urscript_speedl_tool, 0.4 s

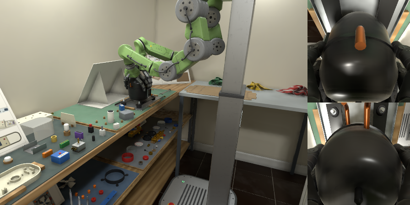R -79 295 1368, 0 100 -1, 91 0 -42, 109, tips 21 -62 148, 18 63 148, -18 74 145, -18 -75 145. L -103 299 1317, 20 88 43, -90 0 43, 106, tips 22 60 148, 18 -62 148, -18 -72 147, -18 72 146. Base. Camera 1248, 1 29 96, 100 -2 0

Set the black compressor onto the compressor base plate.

speedl(in_tool([0.006, 0.000, 0.001, 0.00, 0.00, 0.00]), a=5) # right
rq_move(6) # right
set_thumb([-0.001, -0.035, -0.004]) # right
set_index([0.000, 0.031, -0.004]) # right
set_middle([0.000, 0.021, -0.007]) # right
set_ring([0.000, -0.022, -0.007]) # right
speedl(in_tool([0.006, 0.002, -0.001, 0.00, 0.00, 0.00]), a=5) # left
rq_move(7) # left
set_thumb([-0.002, 0.035, -0.003]) # left
set_index([0.000, -0.030, -0.003]) # left
set_middle([0.000, -0.026, -0.012]) # left
set_ring([0.000, 0.024, -0.006]) # left
set_base([0.000, 0.000, 0.000])
